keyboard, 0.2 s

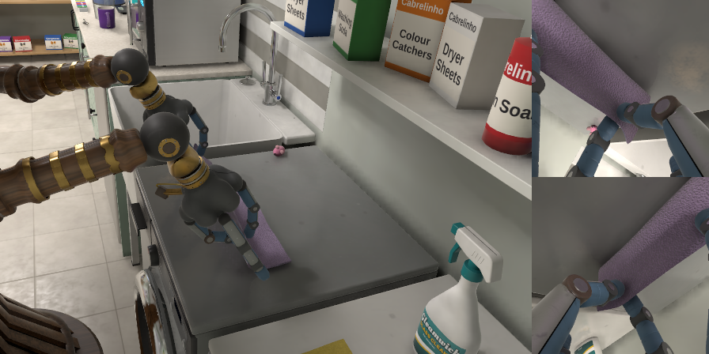R -4 606 773, 48 85 20, 79 -52 33, 2, tips 0 -7 176, 116 -1 177, 0 14 178, -115 0 177. L -139 603 1099, 48 85 20, -79 52 -33, 2, tips 0 8 175, 124 1 174, 1 -14 176, -115 0 177. Camera 1540, 4 51 86, 100 -8 0

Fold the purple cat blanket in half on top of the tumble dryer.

R> a30 f23 s12 j1 x2 L> a30 f23 s12 x2
